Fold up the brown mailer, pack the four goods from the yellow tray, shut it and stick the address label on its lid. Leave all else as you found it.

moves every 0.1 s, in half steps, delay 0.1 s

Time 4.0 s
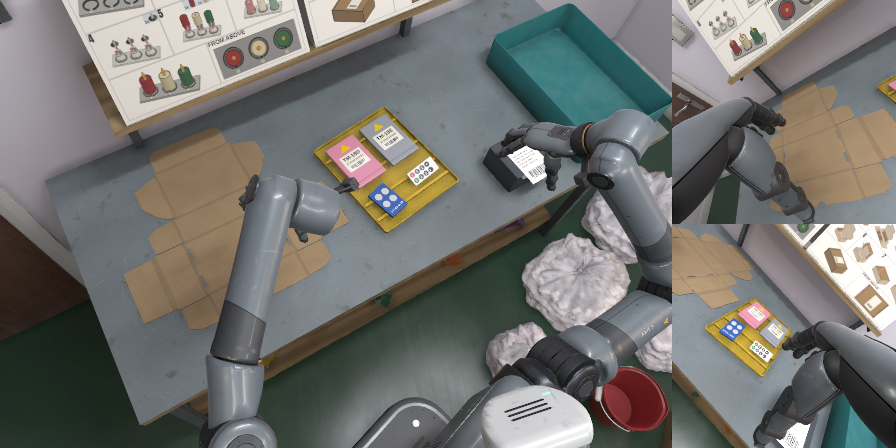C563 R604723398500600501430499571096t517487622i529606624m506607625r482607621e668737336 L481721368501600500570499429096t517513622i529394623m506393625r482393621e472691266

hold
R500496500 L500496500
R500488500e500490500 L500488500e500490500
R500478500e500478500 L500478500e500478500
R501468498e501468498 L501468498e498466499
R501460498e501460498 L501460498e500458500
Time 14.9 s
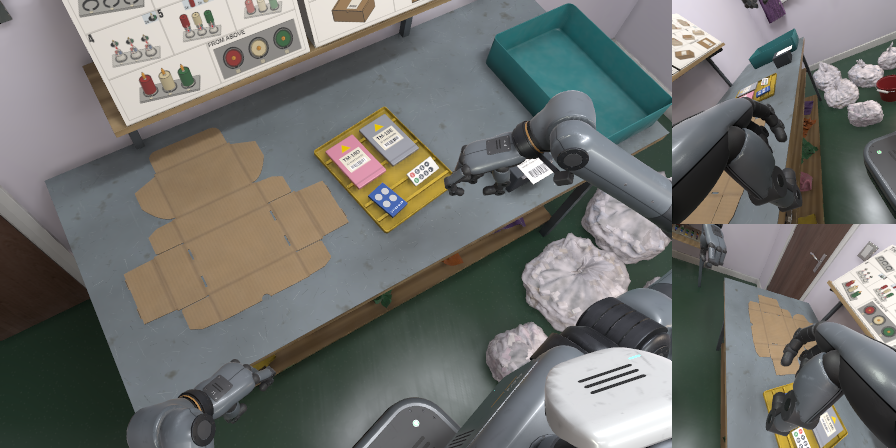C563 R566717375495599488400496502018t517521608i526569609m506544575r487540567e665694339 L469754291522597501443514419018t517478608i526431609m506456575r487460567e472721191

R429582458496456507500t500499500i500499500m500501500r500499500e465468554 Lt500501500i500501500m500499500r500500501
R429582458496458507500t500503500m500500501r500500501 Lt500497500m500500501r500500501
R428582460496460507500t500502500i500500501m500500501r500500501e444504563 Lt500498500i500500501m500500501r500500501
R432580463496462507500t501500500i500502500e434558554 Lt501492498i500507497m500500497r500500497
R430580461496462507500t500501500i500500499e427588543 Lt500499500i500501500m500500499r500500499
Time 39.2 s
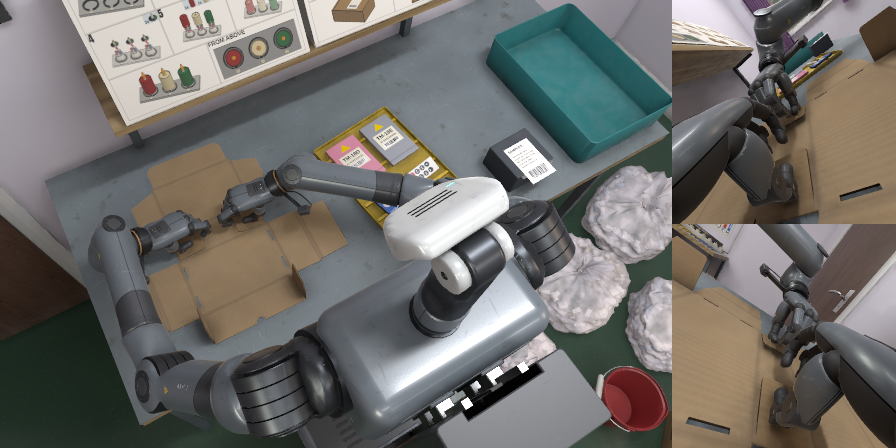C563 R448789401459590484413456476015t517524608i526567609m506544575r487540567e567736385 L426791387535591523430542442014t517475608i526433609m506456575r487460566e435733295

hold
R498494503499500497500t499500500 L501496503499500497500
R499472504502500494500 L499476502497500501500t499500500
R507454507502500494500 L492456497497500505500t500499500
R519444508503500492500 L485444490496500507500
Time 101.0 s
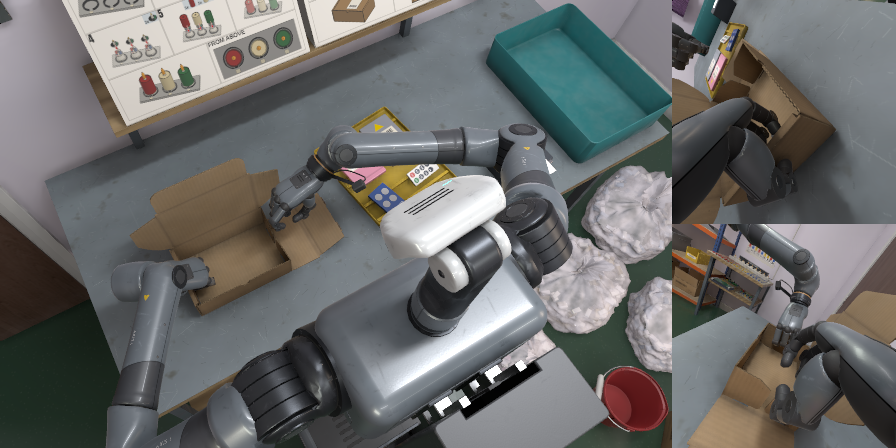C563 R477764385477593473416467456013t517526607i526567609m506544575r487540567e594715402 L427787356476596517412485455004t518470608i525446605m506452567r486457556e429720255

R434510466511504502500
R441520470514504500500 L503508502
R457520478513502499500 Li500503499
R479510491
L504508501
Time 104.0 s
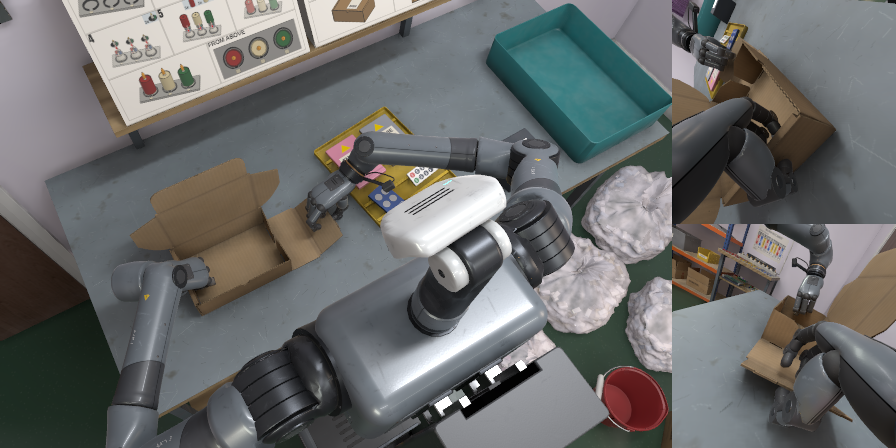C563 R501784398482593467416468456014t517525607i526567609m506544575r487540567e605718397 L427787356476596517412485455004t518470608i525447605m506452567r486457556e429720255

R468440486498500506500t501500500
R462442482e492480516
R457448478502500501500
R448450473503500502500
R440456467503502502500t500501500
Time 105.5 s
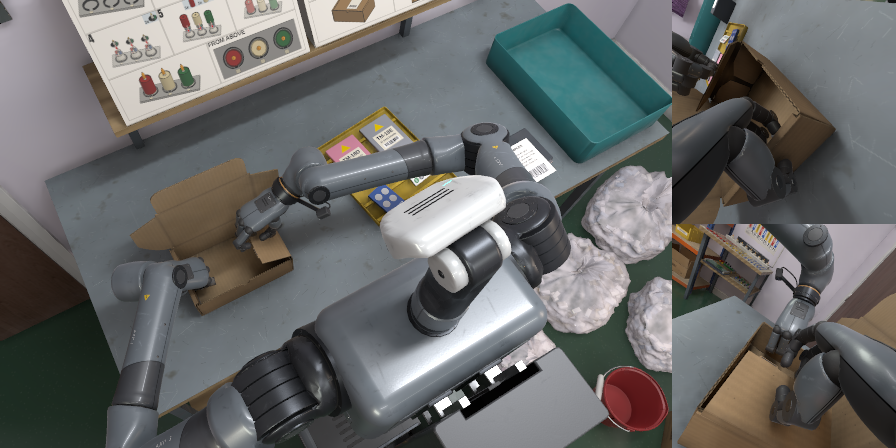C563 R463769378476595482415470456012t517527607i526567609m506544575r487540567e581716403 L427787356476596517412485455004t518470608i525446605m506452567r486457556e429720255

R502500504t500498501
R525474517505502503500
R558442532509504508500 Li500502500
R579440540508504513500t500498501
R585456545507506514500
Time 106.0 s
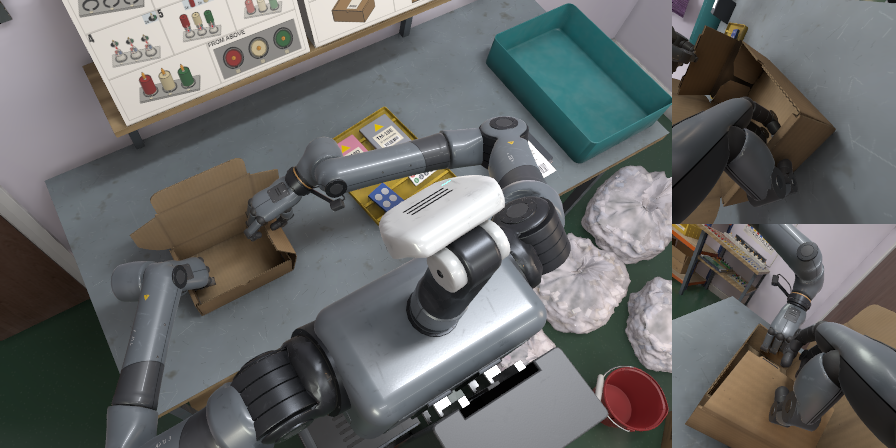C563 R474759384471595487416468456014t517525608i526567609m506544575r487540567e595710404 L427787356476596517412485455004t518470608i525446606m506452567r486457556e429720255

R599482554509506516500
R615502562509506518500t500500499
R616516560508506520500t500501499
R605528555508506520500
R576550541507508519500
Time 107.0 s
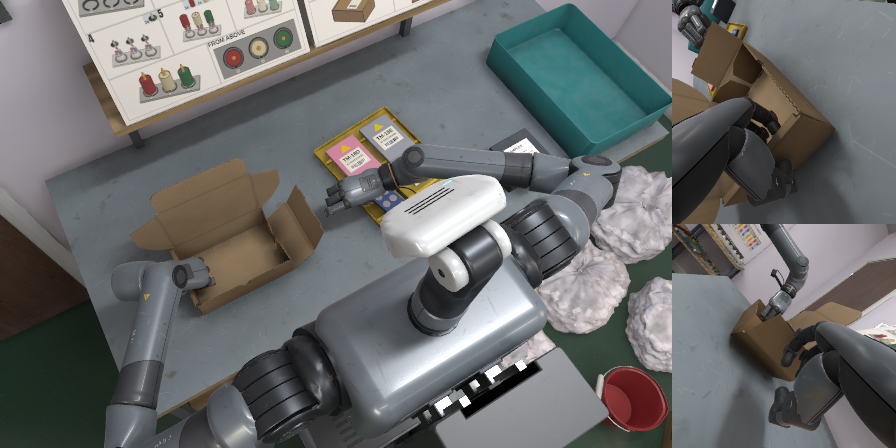C563 R508777402443582506424449460016t517524607i526569609m506544575r487540567e628716382 L427787356476596517412485455004t518470608i525446606m506452567r486457556e429719255

R444500472501502506500t500495500i500504500
R429496462502502504500t500498500i500502500
R422492458t500493500i501507500e450488551
R422490458t500498500i500502500
R435488464499500502500t500493501i501508501e421428589
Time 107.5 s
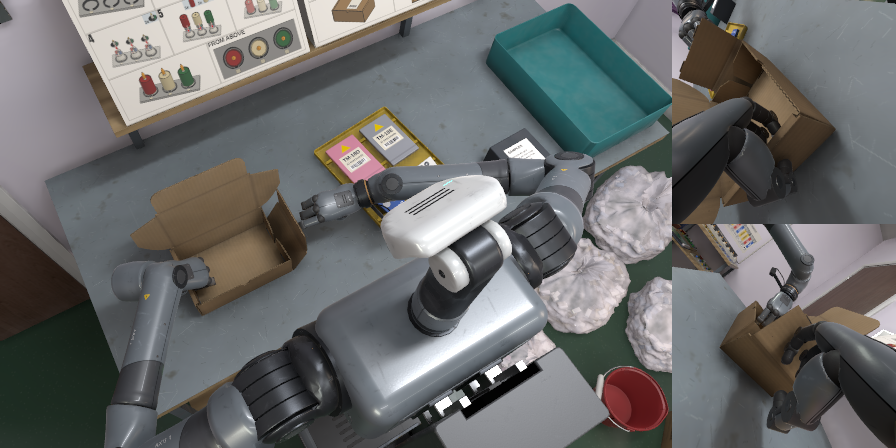C563 R489776392440580508425447460024t517518607i526574609m506544575r487540567e616715393 L427787356476596517412485456004t518470608i525446606m506452567r486457556e429719255

R456490473500500500500t500495502i501507502e420414584
R468494486i501508502e429428561
R466496482499500497500i500505501
R462502477501498491500
R459510478507498483500
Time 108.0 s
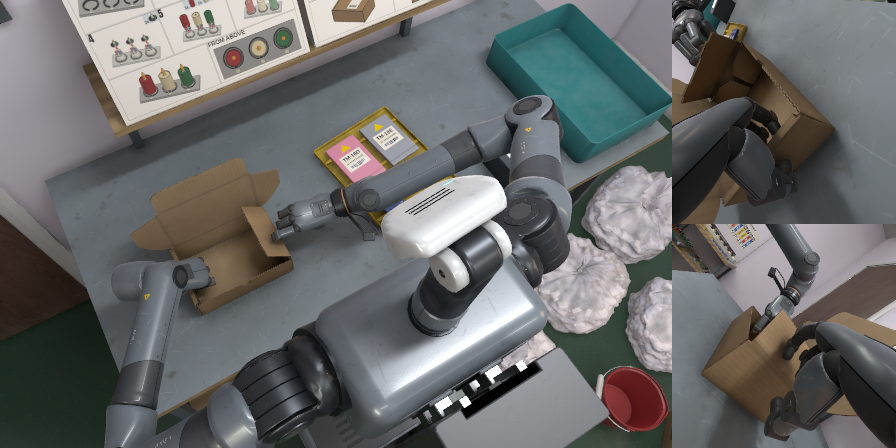C563 R478774386441580508424448460032t517514609i527580610m506544575r487540567e595697409 L427787356475595517412485456004t518470608i525446606m506452567r486457556e429719255

R461516479514500476500t500503498i500498499
R466522482522500467500t500502500i500496500m500500499
R477526487528502461500t500507499i499491498m500500497r500500498
R489522495527502463500t500508499i499491498r500500497e318374442
R501518498524502468500t501504499i500496499m500500497e318380401
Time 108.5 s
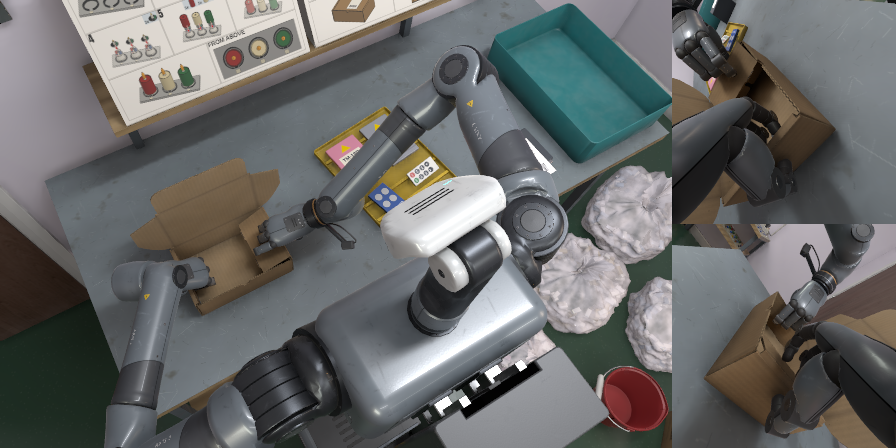C563 R471779383464590524414478454023t517519608i526573608m506544573r487540565e552667407 L427787356476596517412485455004t518470608i525446606m506452567r486457556e429719255

R504514501520502473500t501502499i500497500m500500497r500500497e316394351
R506510506517500478500t500501499m500500498e344426337
R503506507512500486500t500502499r500500499e414466390
Ri500497500m500500501 Li500503499
Rt500502500r500500501
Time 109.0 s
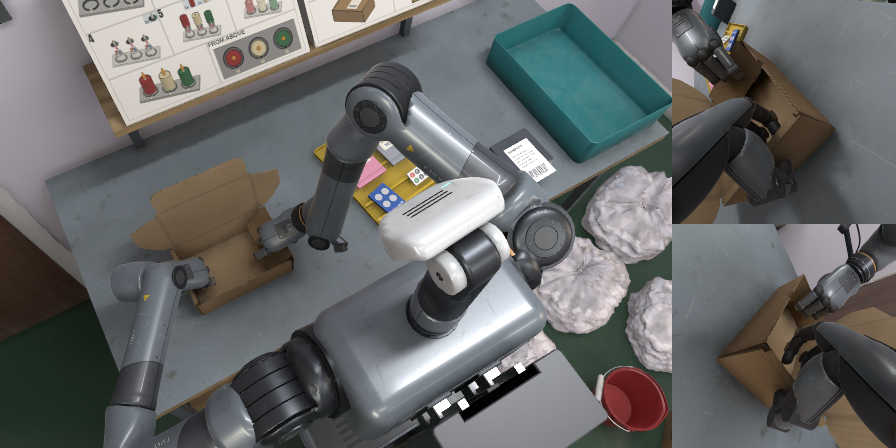C563 R472780383478591536412497454020t518522607i526572608m506544570r487540563e523651379 L427787356476596517412485455004t518470608i525446606m506452567r486457556e429719256

Rt500502500i500496500
hold
hold
hold
R501494496486500514500i500498500e546514564
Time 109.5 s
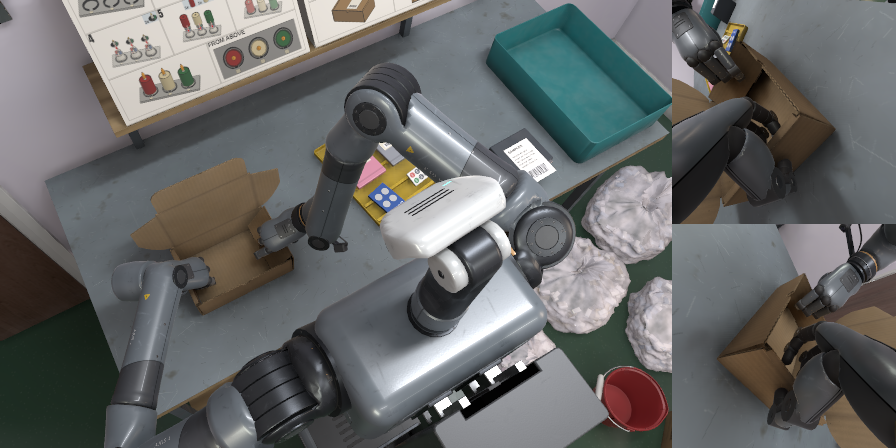C563 R472780384478591536411497454018t518523607i526571609m506544571r487540563e522651379 L427787356476596517412485455004t518470608i525446606m506452567r486457556e429719255

R501484496473500530500i500499500
R506484502470498535500t501500500i500502500e603546612 Li500503498
R511488505473496533500t500501500i500501500e609556596
R516490506476498532500t500500499i500501500e624570587
R521488509479498532500i500499500e633578571
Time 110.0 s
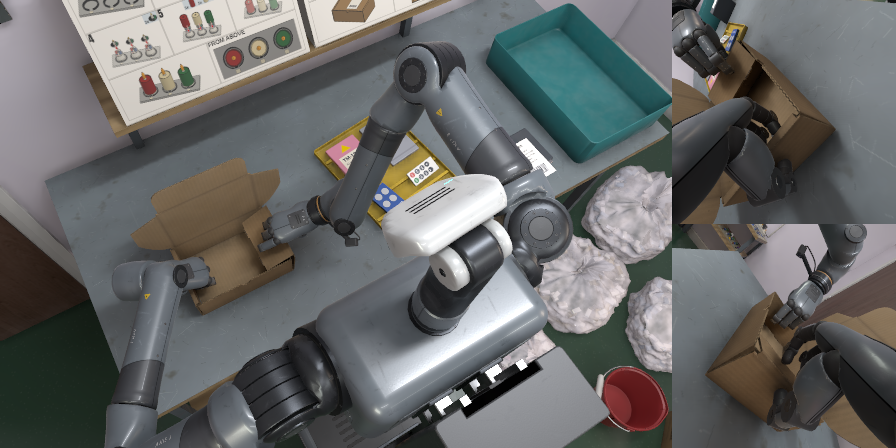C563 R474776384453587515418462458019t518522607i526572609m506544571r487540563e549663405 L427787356476596517412485455004t518470608i525446606m506452567r486457556e429719255

R524488514483498529500t500496500i500504500e625574550
R524490514485500526500t500492502i501508502m500500502r500500501e607568530
R518496509489500519500t500491502i501510502r500500502e572550514
R513500506492500512500t500494502i501508502m500500503r500500503e542532506
Rt500498501e521514502
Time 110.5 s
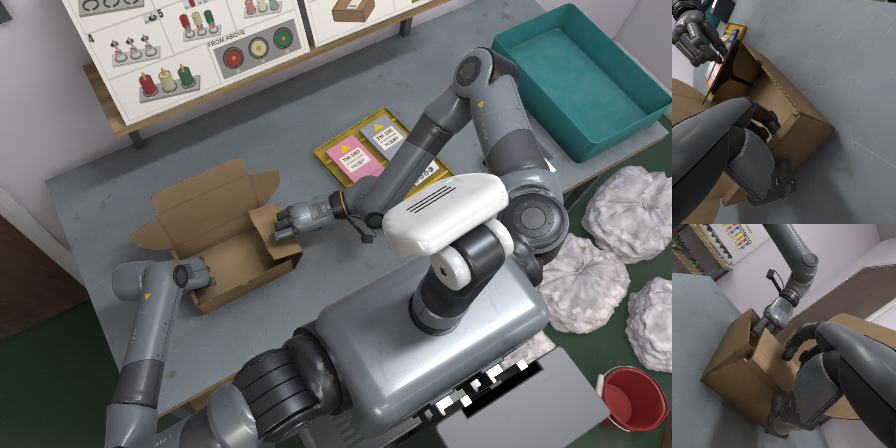C563 R479774386436577505427442463033t517514609i527581611m506544573r487540565e573677413 L427787356476595517412485455004t518470608i525446606m506452567r486457556e429719255

R499500502
hold
Ri500500501
Ri500499501
Ri500498500
R499502502
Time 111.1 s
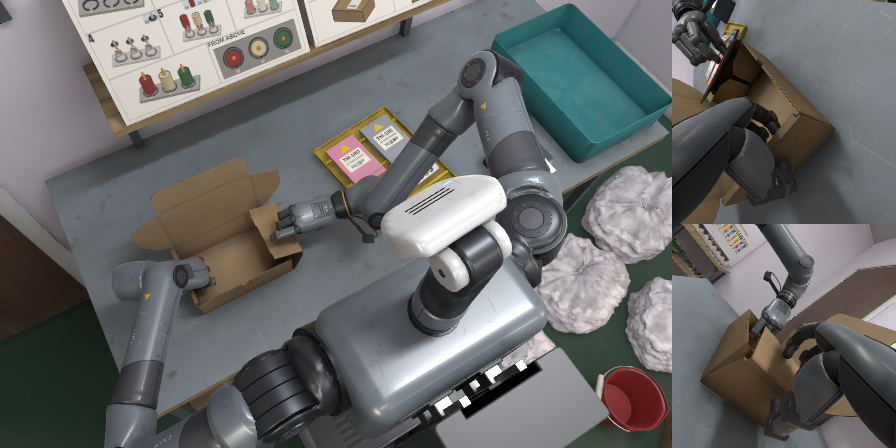C563 R479774386436577505428442463033t517513609i527583611m506544574r487540566e574678413 L427787356476596517412485456004t518470608i525446606m506452567r486457556e429719255

Ri500497500
Ri500498500
R499502502i500498500
hold
Ri500499500
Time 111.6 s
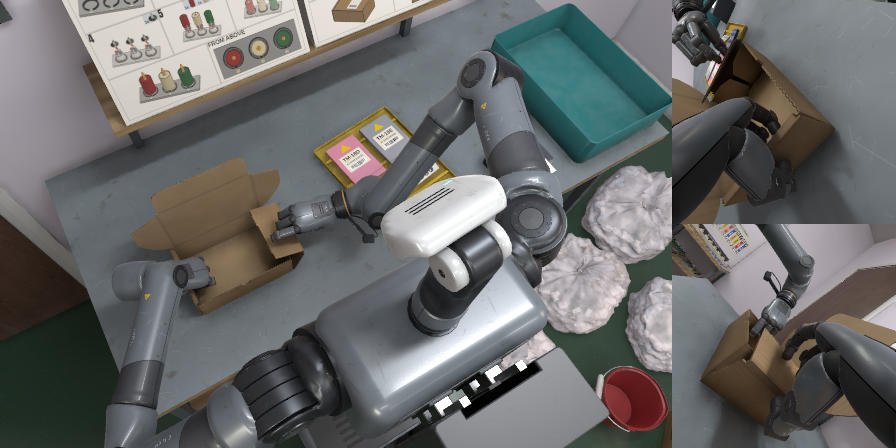C563 R479774387436577505428442463032t517514609i527580611m506544574r487540566e574678413 L427787356476596517412485455004t518470608i525446606m506452567r486457556e429719255

Re513512499
R497500501499500502500e540532500
Re559546498
Re567550494
R500500500i500499499e563552489
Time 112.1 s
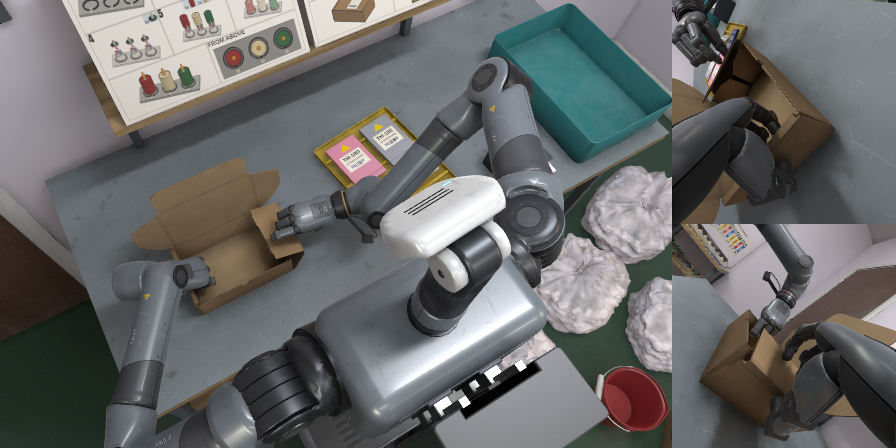C563 R479774387436576505428441463032t517514609i527579611m506544574r487540566e585686412 L427787356476596517412485456004t518470608i525446606m506452567r486457556e429719255

R498500499e559556484
Re554556480
Ri500501500e549554477
R499500502e547554473
Re542556470
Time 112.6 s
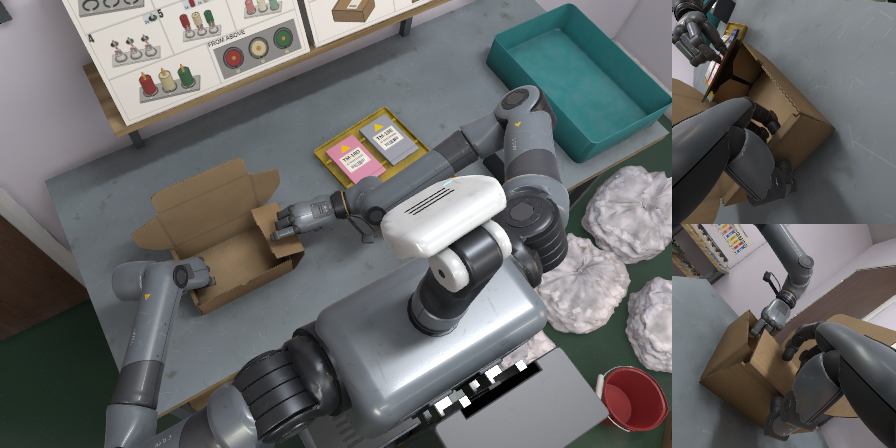C563 R479774387436577505428442463031t517514609i527578610m506544574r487540566e599701407 L427787356476596517412485456004t518470608i525446606m506452567r486457556e429719255

R497500501i500501501e538554468
Re533554464
R499500502
hold
hold
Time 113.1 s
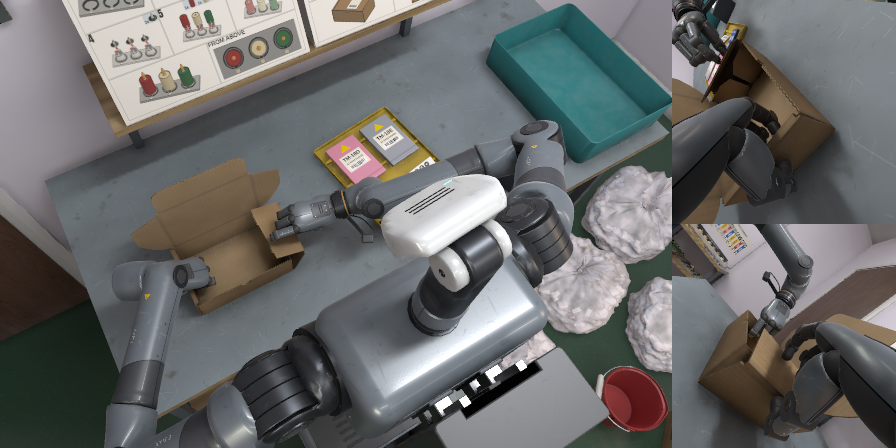C563 R479774387436577505428442463032t517514609i527579611m506544574r487540566e606711400 L427787356476595517412485456004t518470608i525446606m506452567r486457556e429719255

R494500501494494498500e520558458 Lt501486495
R495498504489488495500e523582441
R501498506483486493500
R498496506481486492500
R498498503486488493500
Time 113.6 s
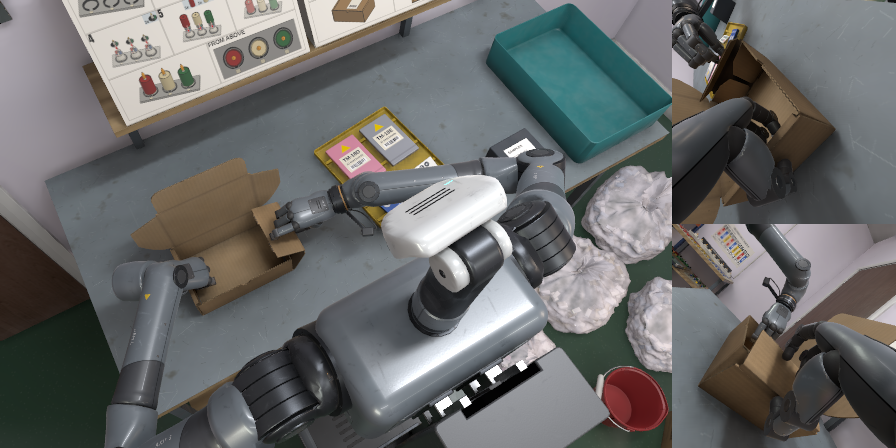C563 R479774387439579492429441462032t517513609i527579611m506544574r487540566e608724392 L427787356475595517412485455004t518470608i525446606m506452567r486457556e429719255

hold
R499500502498498499500
hold
hold
R497500501e500508493
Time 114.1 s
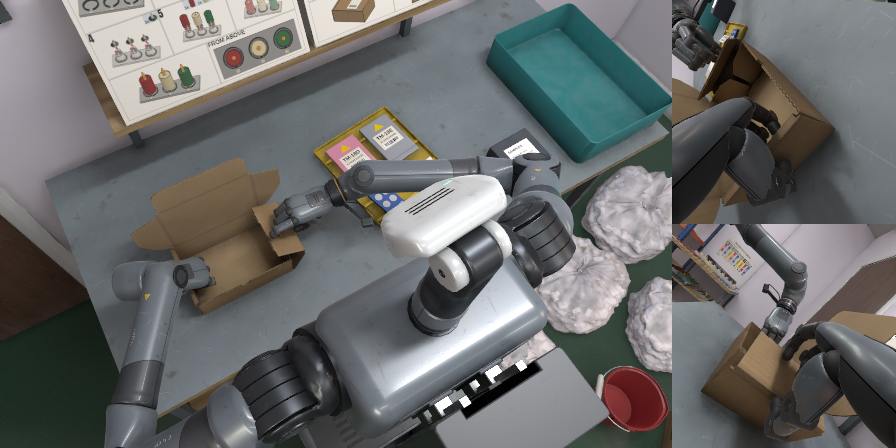C563 R479773387442580486429441462032t517513609i527579611m506544574r487540566e607724392 L427787356476596517412485455004t518470608i525446606m506452567r486457556e429719255

Re503532471
Re503552452
Re499560440
R499500502e492560432
Re484558427
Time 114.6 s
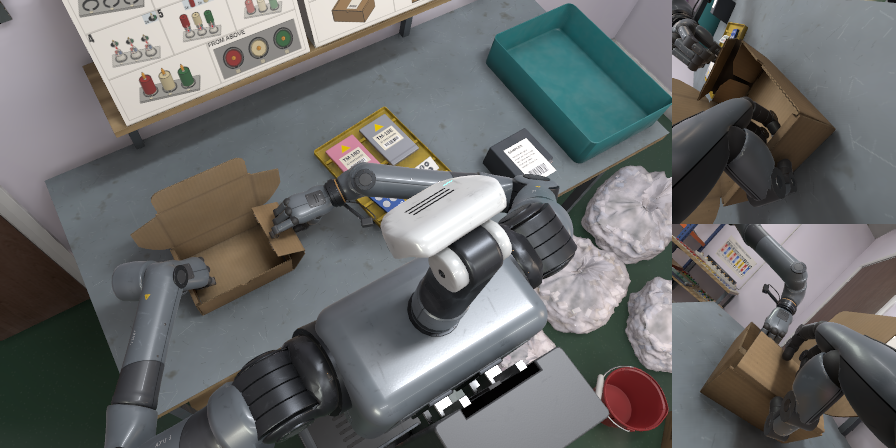C563 R479773386442580485429441462032t517513609i527579611m506544574r487540566e606737379 L427787356476596517412485455004t518470608i525446606m506452567r486457556e429719255

Re476556424
R498500503e468552421
Re459548417
Re452542417
R499502502e443534419
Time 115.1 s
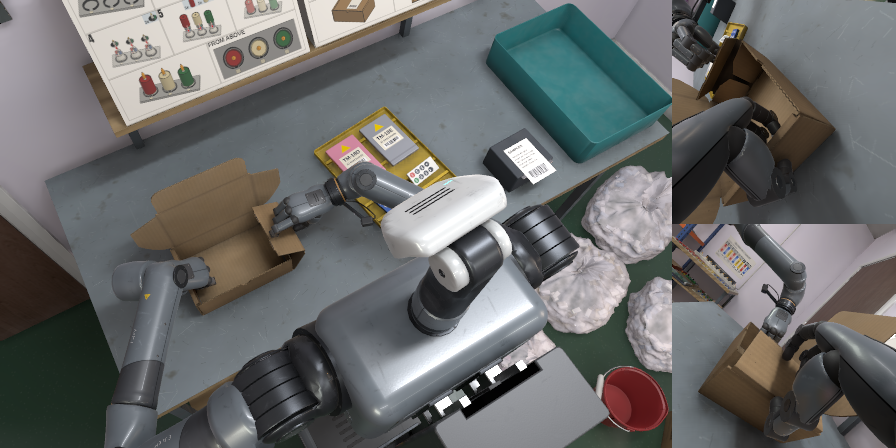C563 R479773387442580485429441462032t517513609i527579611m506544574r487540566e596750357 L427787356476596517412485455004t518470608i525446606m506452567r486457556e429719255

Re438526423
Re456514447
hold
Ri500499499
hold
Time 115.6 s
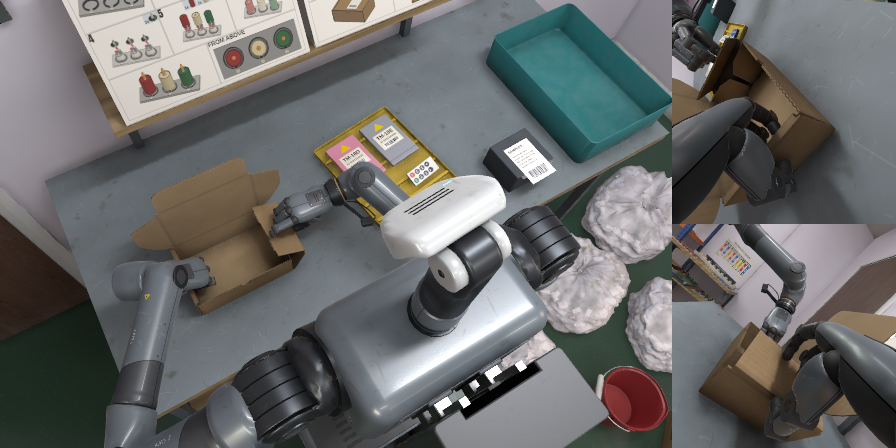C563 R479774386442580485429441462032t517513609i527579611m506544574r487540566e587754346 L427787356476596517412485455004t517470608i525446606m506452567r486457556e429719255

hold
hold
R486504496506504494500e508498510
R476506489515506488500i500501501e514496519
R474510485521506483500e511496519
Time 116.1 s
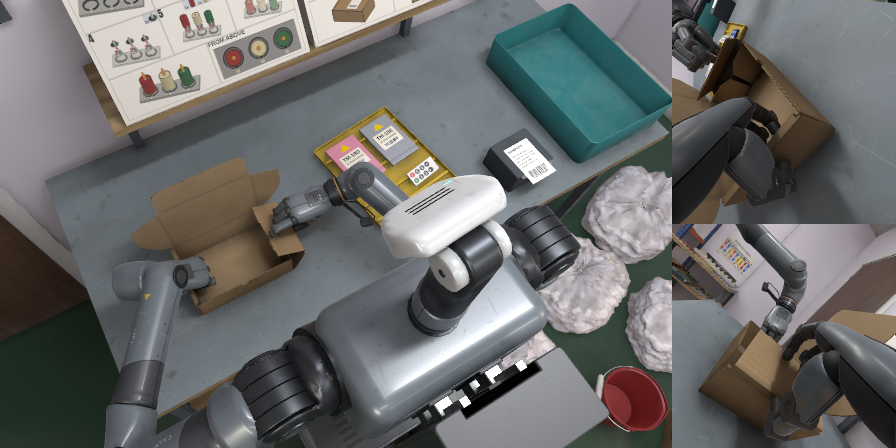C563 R477774386444582489426445461031t517513609i527579610m506544574r487540566e589753348 L427787356476596517412485455004t517470608i525446606m506452567r486457556e429719255

R472512484528508480500i500497499e510496521
R472518484540512476500t500505500i500495499e500500507
R476520486548512474500t500511499i499490497m500500497r500500497
R487518491543508471500t501518496i499485495e487500506
R498516496533504469500t501517496i499485495m500500497e485496523
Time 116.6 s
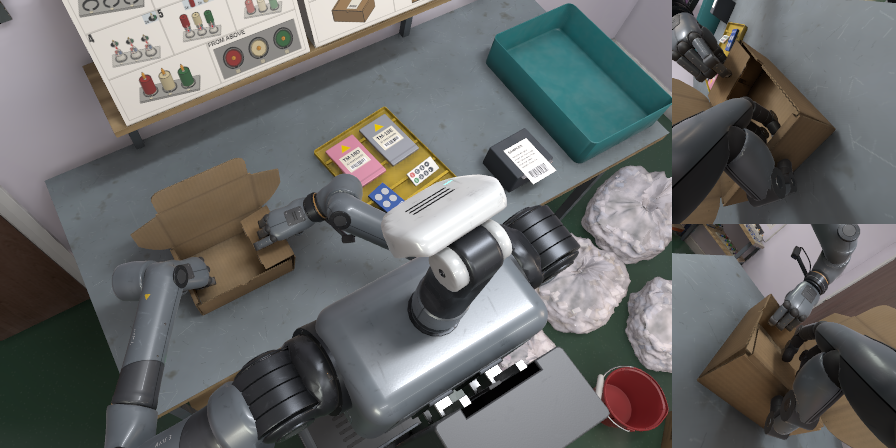C563 R471778383463590522414476455024t517519609i526573609m506544573r487541565e588753351 L427787356476596517412485455004t517470608i525446606m506452567r486457556e429719255

R500514500523502472500t502516495i499487495m500500497r500500497
R500512500518500476500t502518493i499490497m500500497
R499510497512500482500t502518493i499492498m500500497r500500497
R499508497507498486500m500500497r500500497
R499508497504498491500t503514495i500496500m500500497
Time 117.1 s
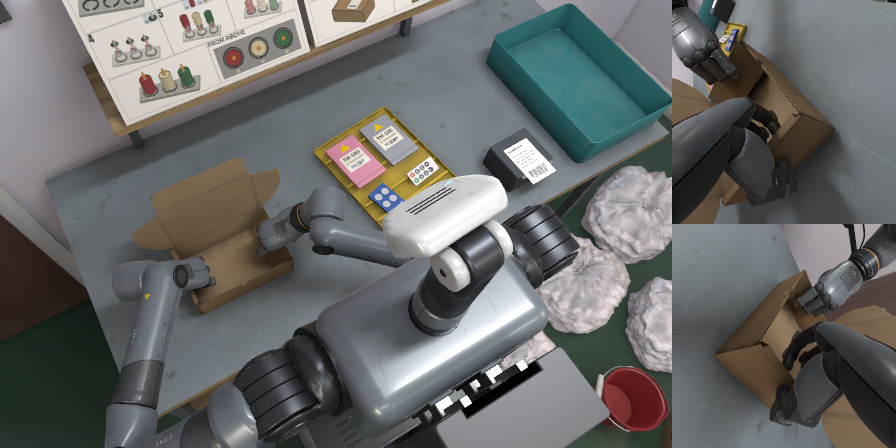C563 R474781385484590541411504455007t516529607i525559605m506544569r487541561e584753355 L427787356475595517412485456004t517470608i525446606m506452567r486457556e429719255

R501508498i500495499m500500497r500501497
R504508501497500501500m500500497
R506508502493500507500t503518492i499489496r500501498
R508506503490498515500i499487495m500501498r500501499
R508506503487498520500t504519491i499486494r500501499
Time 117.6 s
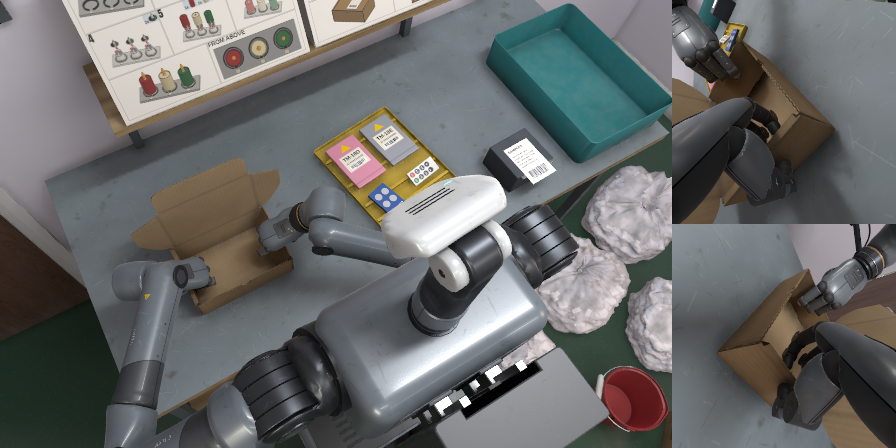C563 R474781385482590539411502454005t516531607i525560606m506544564r487542557e586753354 L427787356476596517412485455004t517470608i525446606m506452567r486457556e429719255

R505506503482498524500t504518491i499484493r500501499
R504506505479498524500
R502506504487498516500t505518491i499483490
hold
Ri499482489
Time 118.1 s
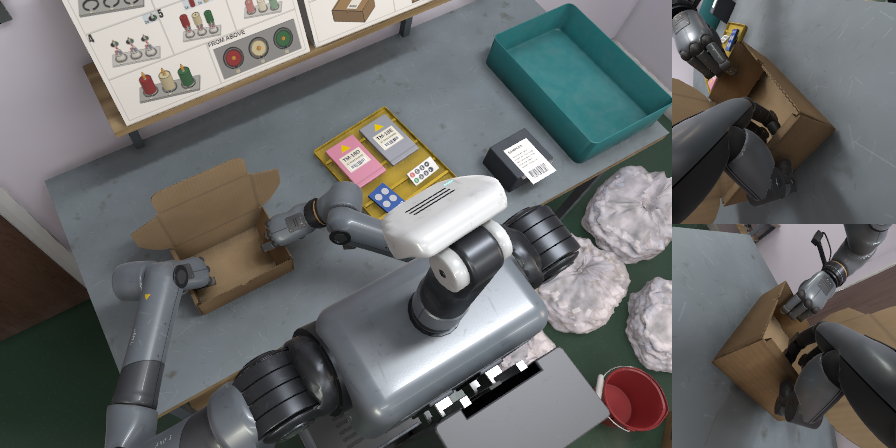C563 R475780385465590527413479455002t515534606i525560609m506545563r486543556e593752353 L427787356476596517412485455004t517470608i525446606m506452567r486457556e429719255

hold
R499506502499498497500t504513494i499486492
R493510503509498487500t501505498i499495497
R488512504518496473500t500500499i500500499
R487516501520496470500t500499500i500501500
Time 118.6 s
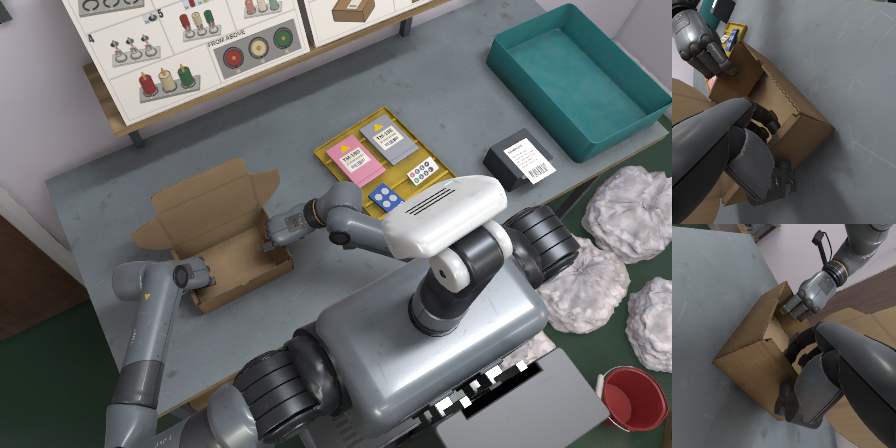C563 R474781385470590531412486454003t515533607i525559608m506545563r486543556e589752354 L427787356475595517412485455004t517470608i525446606m506452567r486457556e429719256

R489518502517498471500t500501500
R494516501515498474500t500501500i500501501e464498507
R497516501513500477500t500503499e470498506
R499516502509500479500i500499500e480496516
R501514503506500484500t503504499i500497499m500499511r500497510e488494521
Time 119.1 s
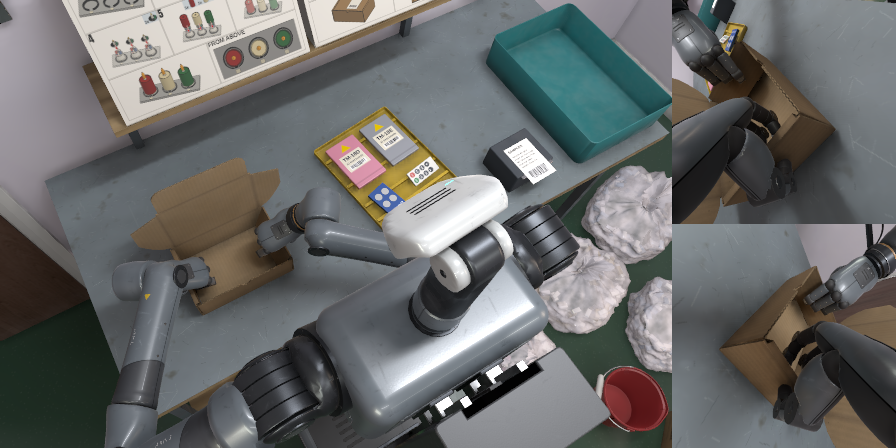C563 R474782385490589544412514454008t515529607i525563609m506545563r486543556e581752358 L427787356476595517412485455004t517470608i525446606m506452567r486457556e429719256

R503514502t503510497i499491496m500499509r500498508e497496515
R505512503t504517493i499485492m500499505r500499505e502500504
R505510503498498499500t504521491i498482490m500500497r500501498
R503508502497498501500m500500497
R505506503495500504500m500500497r500500497
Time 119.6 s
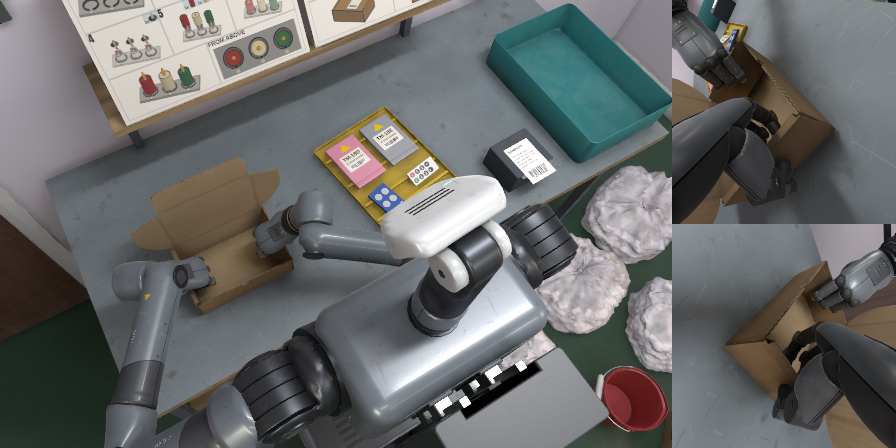C563 R474783386493589546413517454007t516530607i525562609m506544570r487541562e581751360 L427787356476596517412485455004t517470608i525446606m506452567r486457556e429719255

R505504503494500508500m500500497r500500497
hold
hold
R503500502489498512500t503515494i499487493m500500498r500501499
R501496503480498523500t501505498i500495498m500500499r500501500
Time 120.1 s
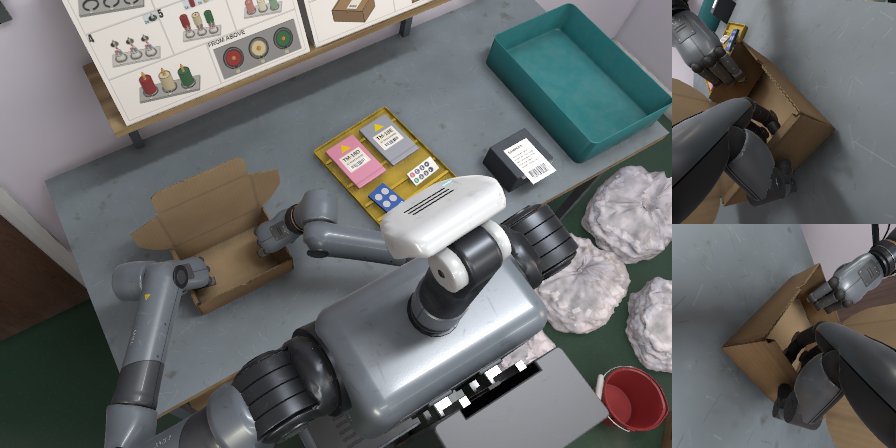C563 R474783385489590543412511454007t516530607i525561608m506546569r487541559e584752358 L427787356476596517412485455004t517470608i525446606m506452567r486457556e429719255

R501494503478498526500t500500499i500501500m500500501r500500501
R502494504478498529500m500499501
R504496505480498527500
R507498504480498527500t501502500i500499500m500497506r500499507
R508502506480498527500t502505498i500495498m500497504r500499506
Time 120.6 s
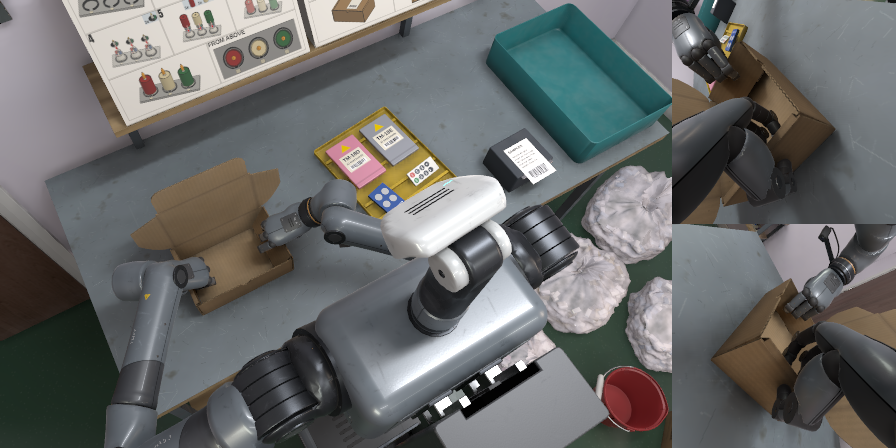C563 R474781385465590525414479454009t516529608i525563609m506546569r487541560e593751356 L427787356476596517412485455004t517470608i525446606m506452567r486457556e429719255

R509508508482498524500t502510497i499490496m500498501r500500502
R507516507486498514500t503516493i499485492m500500497r500500497
R504520505488498507500t503520491i498481489r500500497
R501522503491498503500m500500497r500500497
R499524502493496500500i499483489m500500497r500500497
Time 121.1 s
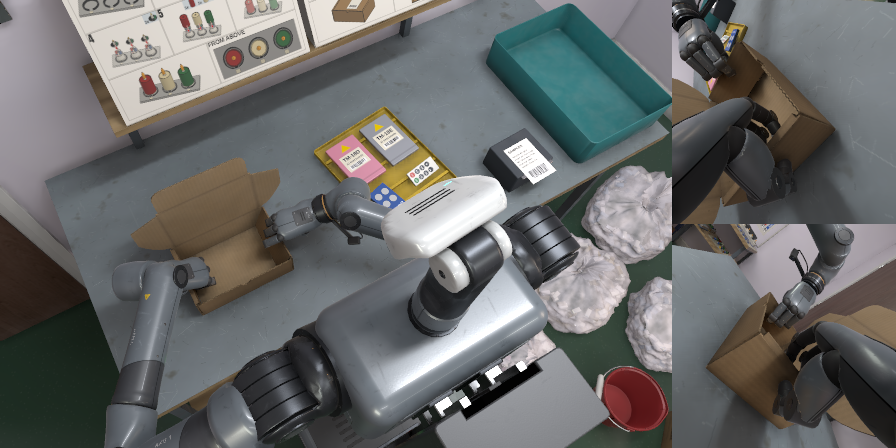C563 R474781386450586513419460456002t516534606i525559609m506545569r487540562e597750358 L427787356475595517412485455004t517470608i525446606m506452567r486457556e429719256

R497526501498496489500
R496526499504498476500m500500497r500501497
R494528498509498468500
R494530498510496466500
R494532498508496467500i499484490m500499499r500501499e461502512
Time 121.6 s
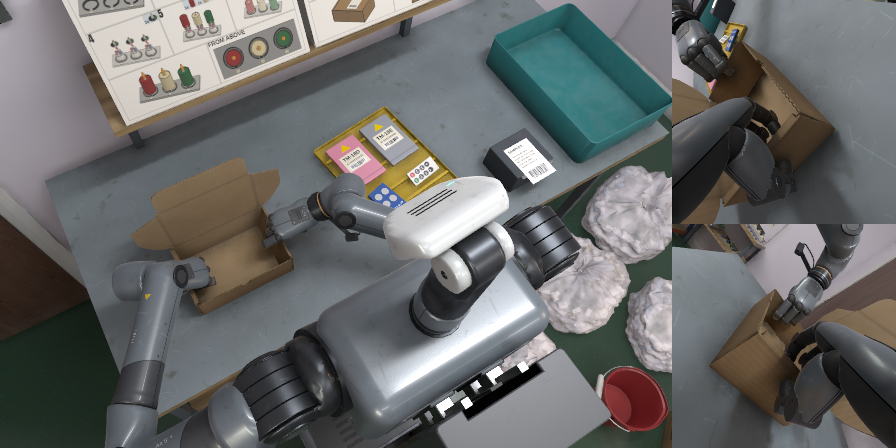C563 R474781386464592515415474455002t516535605i525559608m506546564r487541558e592750361 L427787356475595517412485456004t517470608i525446606m506452567r486457556e428719256

R495534497508498469500
R495534497505498477500
R497532498
hold
hold
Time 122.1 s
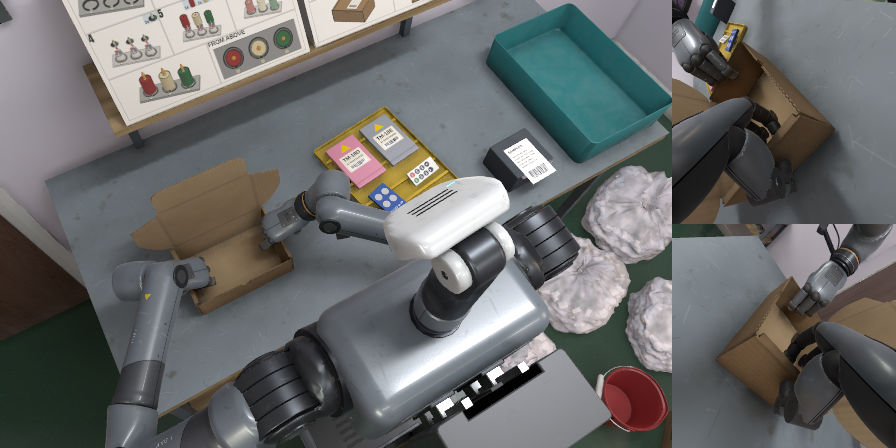C563 R474782386478596520412490454001t516534605i525558606m506545562r486542557e587750363 L427787356475595517412485456004t517470608i525446606m506452567r486457556e429719256

R498534499498496489500t504515494i499487493r500501499
R498536499497496486500
R498538499497496483500t503514495i499488494
R498540499498496482500i499489495
R498540499502496479500
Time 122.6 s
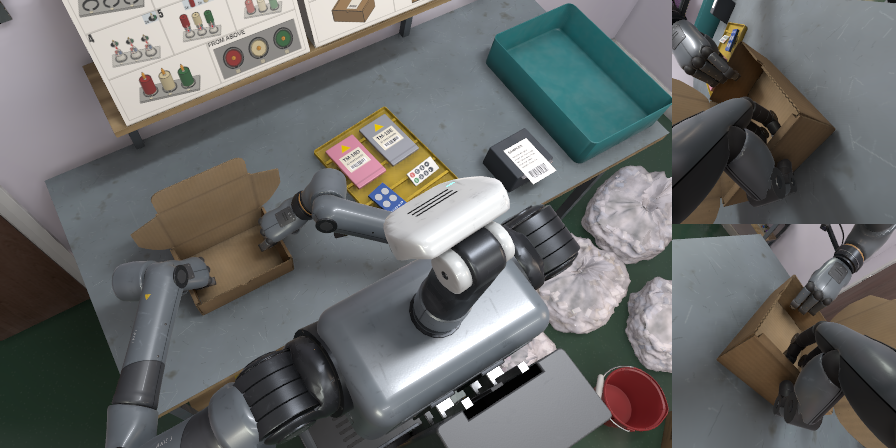C563 R474782386485597520412495454001t516533605i525556606m506545560r486543556e584749365 L427787356475595517412485455004t517470608i525446606m506452567r486457556e429719256

R498540499504498479500
R498542499506498477500
R500542500506498477500
R501540498504498483500
hold
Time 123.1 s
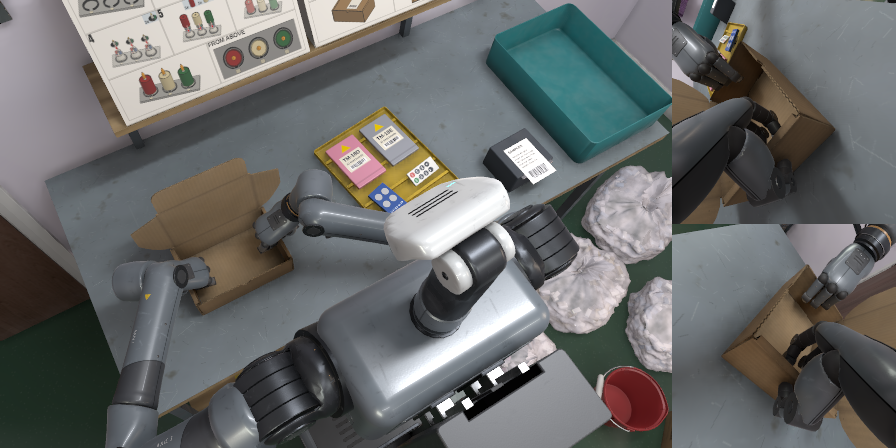C563 R474783386499597526412511454002t516531606i525554604m506545559r486543556e578748368 L427787356475595517412485455004t517470608i525446606m506452567r486457556e429719256

Rt503516494i499493498
R504536501
Rt503515494
R503538499498498492500t503514495i500494498
R503540499501498488500
R503540499502498489500t503513495i500495498
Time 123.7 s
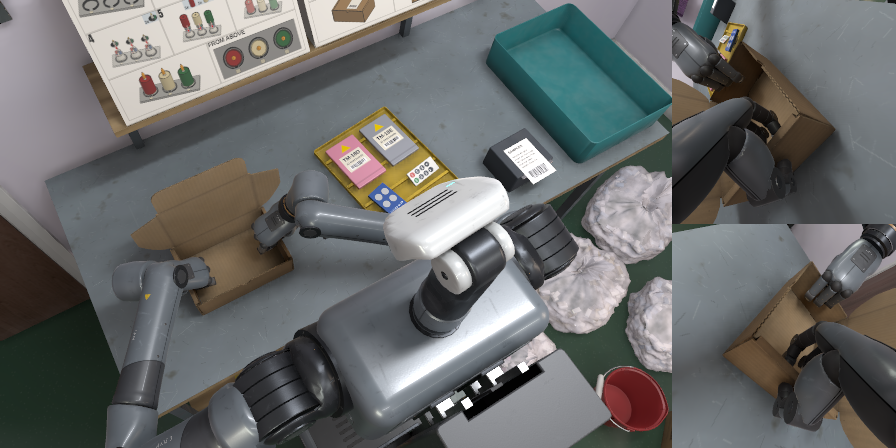C563 R474784386501596527412514454002t516531606i525554605m506545559r486543556e577748369 L427787356475595517412485455004t517470608i525446606m506452567r486457556e428719256

R503542499502498489500
R503542499502500487500
R504542501501500488500
hold
R504540501t503513496i500496500
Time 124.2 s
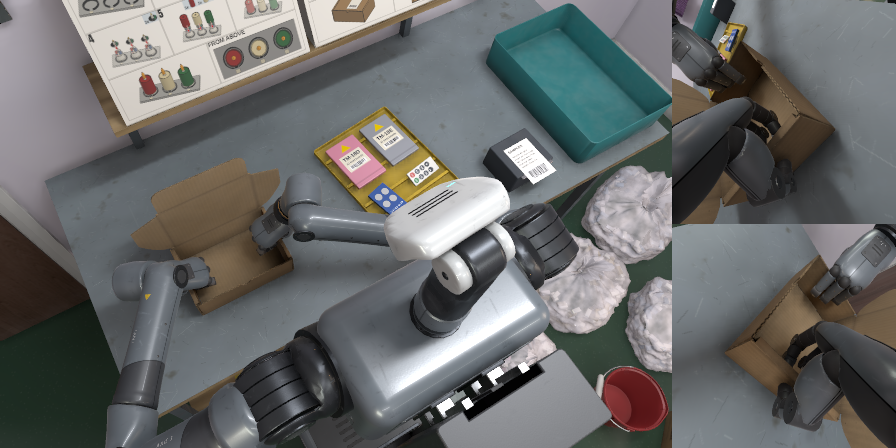C563 R474784386507595530413520455002t517531606i525554604m506545559r486543556e575747369 L427787356475595517412485456004t517470608i525446606m506452567r486457556e428719256

R504540501499498494500
Rt502513496
hold
hold
R504538501497500493500t503515494i500494497
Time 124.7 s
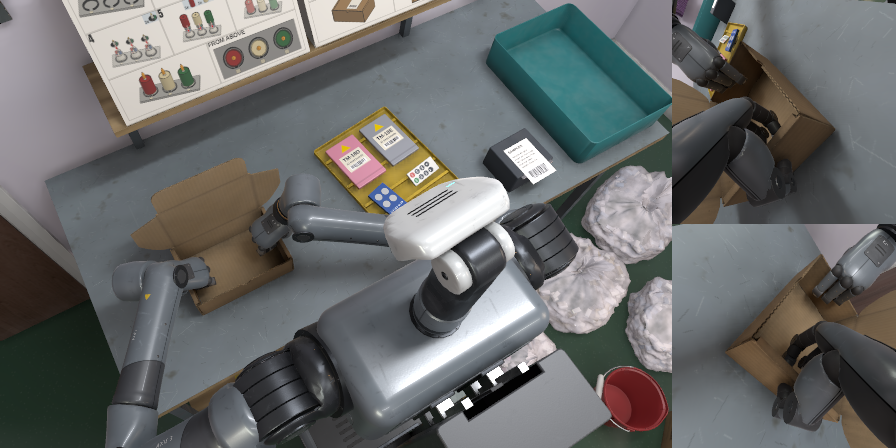C563 R474785386507595530414521454003t517530606i525554605m506545559r486543556e575747370 L427787356476595517412485455004t517470608i525446606m506452567r486457556e428719256

R504540501499500490500t503516494
R504540501502500489500
R504540501502500489500
hold
hold
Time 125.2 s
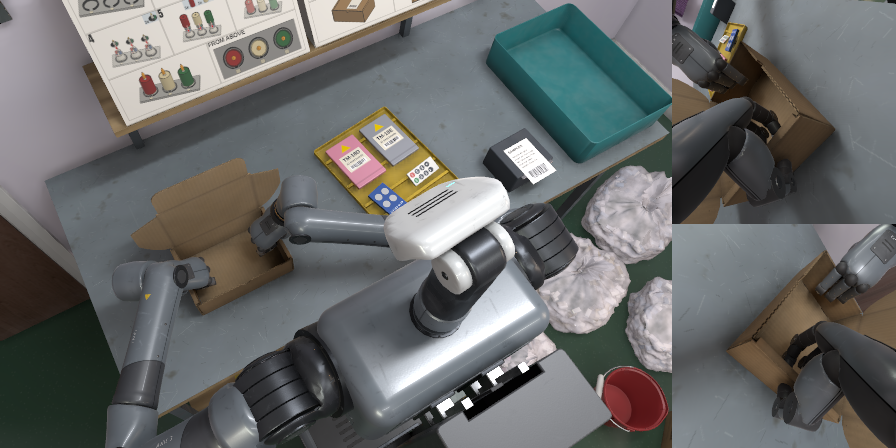C563 R474785386511594533414526455003t517530606i525554604m506545559r486543556e573746370 L427787356475595517412485456004t517470608i525446606m506452567r486457556e429719256

Rt502511496i500495498m500500503 L502506501t501490497m500501499
R504536501t501503499i500499500m500500501 Lt500497499i500501499m500501500
Rt500499500i500501500 L502504501t500501500i500499500m500500501
R504530501m500500501 L502502501m500500501
R506514502496498502500t499499499i500502500m500500502 L498496503502498497500t500501500m500500499
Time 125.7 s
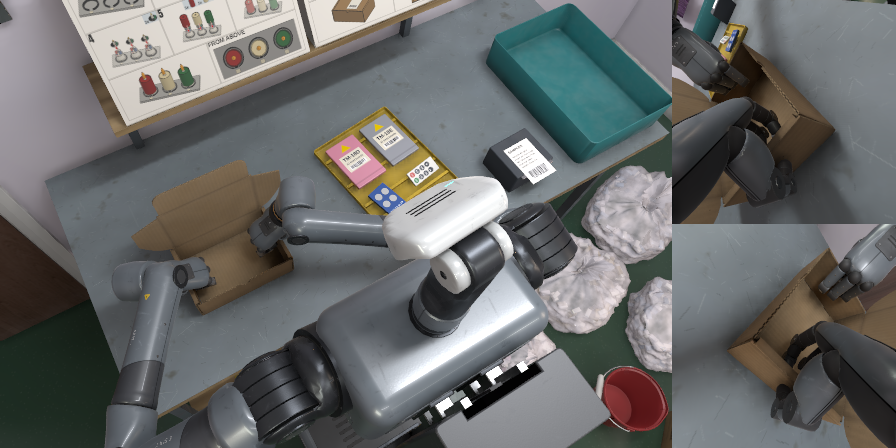C563 R474786386513594532415527455005t517528607i525554604m506544556r486543556e572746370 L427786356476596517412486456006t517471608i525446606m506452568r486457556e429719255

R508498506495498511500i500502500m500501503 L494490506503496495500t500501499i500498500m500500499
R509484508496500517500t500496500i501508502m500499504r500499502 L491486506504496493500t500505500i500494501m500501500
R508474510497500519500t500497500m500499507r500498504 L488482504506496492500t500503500m500503502r500501503
R506466506493500522500t501496500i501509503m500499512r500499505 L489470502506498487500t500507501i501490502r500501505
R504460505486500524500t501499501i501508503m500499514r500499505 L493458500506500480500t500502500i500494502m500504505r500501505
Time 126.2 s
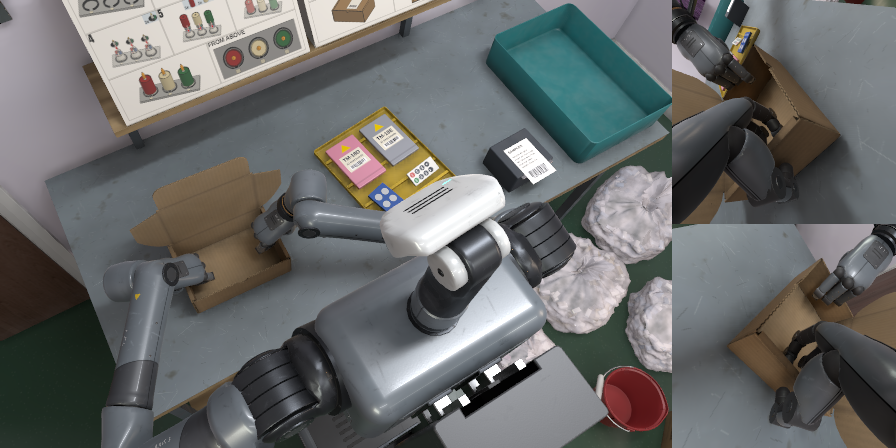C563 R474780387498596528413512453013t517524607i526564607m506543564r487542559e579748369 L426782357483596520412494453013t517476608i525439607m506453570r487458558e428718254

R503456502481500526500i501507503m500502515r500499505 L496452499505500474500t500502499i500493501m500503503r500501505
R503454502476500525500i500504502m500501507r500499505 L496450499504500472500t500499499i500496501m500503504r500501505
R505452503474500521500i500501500m500501501r500499504 L494452498501498469500m500501502r500501504
R509456504473502516500 L491456492497496469500t500499500r500501503
R524458507472510506500i500499500e511504488 L482460481486488474500i500499500r500501502
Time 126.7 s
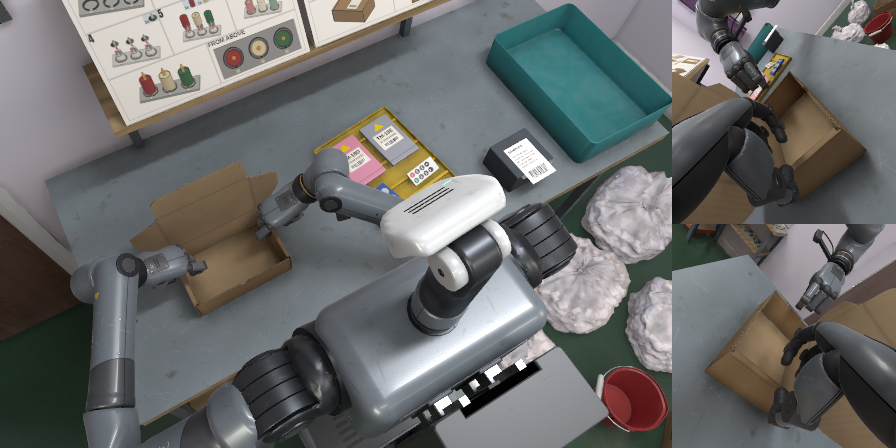C563 R475767387478597507413483454017t517524608i526570609m506544575r487540566e585748368 L425769356508597522415518451016t517477607i526432609m506456574r487459565e427717255

R543464507469520492500i500499500 L469464467476480482500
R561466509467528481500 L458468455466472487500
R573470513468534472500 L452470446459466490500
R579472514468536465500 L447472443455464492500
R575474514470534466500 L452474446459468492500
